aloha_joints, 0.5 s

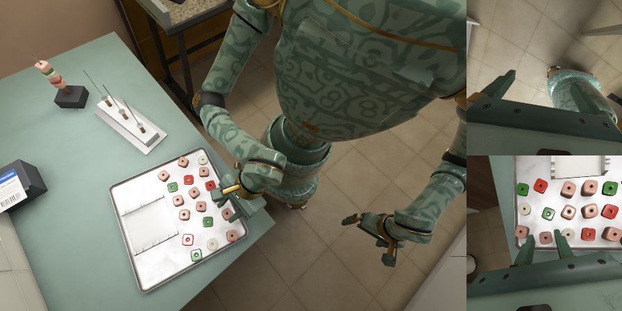R joints 50 12 -54 107 71 -145 -50, 512 -75 814, 42 -14 -90, -32 -95 0, 39. L joints -8 34 -4 124 71 -120 62, 305 323 674, 0 0 -100, 0 -100 0, 110. Torso joints 247. Base. Camera 606 -28 1413, -37 -19 -91, -54 84 5
[-0.148, 0.592, -0.069, 2.169, 1.240, -2.093, 1.086, 1.00, 0.870, 0.203, -0.939, 1.863, 1.243, -2.528, -0.865, 0.36, 0.247, 0.000, 0.000, 0.000]

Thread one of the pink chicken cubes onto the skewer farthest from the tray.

[-0.148, 0.592, -0.069, 2.169, 1.240, -2.093, 1.086, 1.00, 0.856, 0.238, -1.008, 1.806, 1.096, -2.321, -0.965, 0.36, 0.247, 0.000, 0.000, 0.000]
